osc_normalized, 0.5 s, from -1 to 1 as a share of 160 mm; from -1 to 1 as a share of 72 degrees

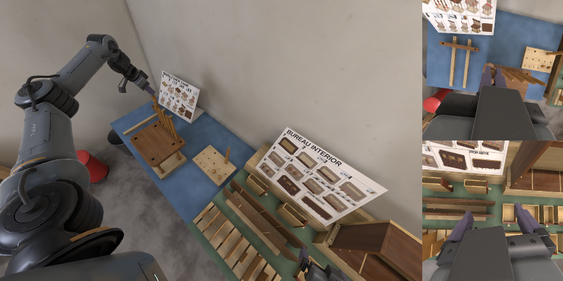R 409 -248 386, 60 -3 -80, 19 -97 18, 94. L 433 760 464, 38 0 -93, 0 -100 0, 11. Base. Head 46 57. Camera 208 50 996, 38 39 -84, 72 -69 0

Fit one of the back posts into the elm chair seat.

[0.000, 0.000, 0.000, 0.000, 0.000, 0.000, -1.00, -0.100, 0.039, -0.084, 0.000, 0.000, 0.000, 1.00, 0.000, 0.000, 0.000, 0.000, 0.000]
